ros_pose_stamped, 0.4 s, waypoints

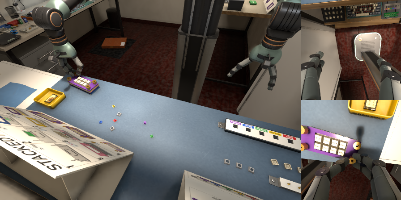R 363 -469 48, 0 0 -100, 19 -98 0, 6, tips 0 -11 145, 12 12 146, -12 11 146. L 173 262 62, -1 -1 -100, -13 -99 1, 126, tips 0 75 145, 12 -74 147, -12 -74 147. Base. Camera 749 74 471, -61 -27 -75, -37 93 -3
right_pose: {position: {x: 0.3629, y: -0.4687, z: 0.0476}, orientation: {x: -0.995, y: -0.096, z: 0.000, w: 0.001}}
right_gripper: {position: 0.0058}
right_thumb: {thumb_x: 0.0000, thumb_y: -0.0114, thumb_z: 0.1452}
right_index: {index_x: 0.0115, index_y: 0.0121, index_z: 0.1464}
right_middle: {middle_x: -0.0115, middle_y: 0.0110, middle_z: 0.1464}
left_pose: {position: {x: 0.1725, y: 0.2622, z: 0.0625}, orientation: {x: 0.998, y: -0.066, z: -0.003, w: 0.003}}
left_gripper: {position: 0.1261}
left_thumb: {thumb_x: 0.0000, thumb_y: 0.0751, thumb_z: 0.1454}
left_index: {index_x: 0.0115, index_y: -0.0741, index_z: 0.1465}
left_middle: {middle_x: -0.0115, middle_y: -0.0741, middle_z: 0.1465}
base: {forward: 0.0000, left: 0.0000, turn_left: 0.000}

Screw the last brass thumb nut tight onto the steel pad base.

right_pose: {position: {x: 0.3669, y: -0.4688, z: 0.0477}, orientation: {x: -0.943, y: 0.334, z: -0.003, w: 0.001}}
right_gripper: {position: 0.0000}
right_thumb: {thumb_x: 0.0000, thumb_y: 0.0033, thumb_z: 0.1384}
right_index: {index_x: 0.0115, index_y: 0.0010, index_z: 0.1418}
right_middle: {middle_x: -0.0115, middle_y: 0.0008, middle_z: 0.1422}
left_pose: {position: {x: 0.1728, y: 0.2625, z: 0.0624}, orientation: {x: 0.998, y: -0.066, z: -0.003, w: 0.004}}
base: {forward: 0.0000, left: 0.0001, turn_left: 0.000}
